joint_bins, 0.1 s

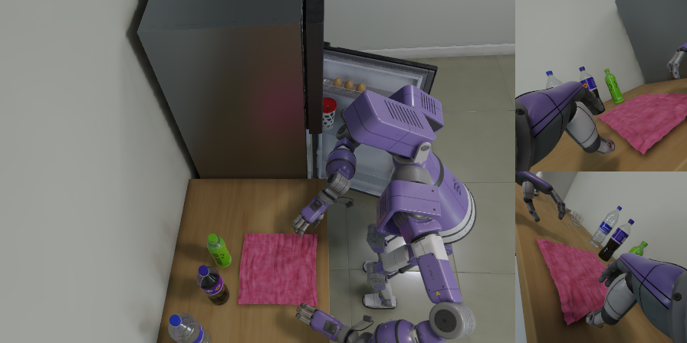R joints 57 22 -75 123 5 -63 45, 378 125 927, 25 24 -94, 66 66 35, 62, tips 16 7 124, 21 84 125, 4 84 125, -12 84 122. L joints -60 68 39 98 22 39 54, 340 442 935, 53 -40 -75, -78 14 -62, 59, tips 14 -10 124, 21 -84 126, 4 -84 125, -13 -85 122. Torso joints 477. Camera 285 829 2410, 18 -53 -83, -98 -15 -12

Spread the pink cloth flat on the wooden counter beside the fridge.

130 132 132 135 125 127 132 161 128 128 128 128 128 128 128 128 128 128 128 128 125 127 142 127 114 128 145 160 128 128 128 128 128 128 128 128 128 128 128 128 127
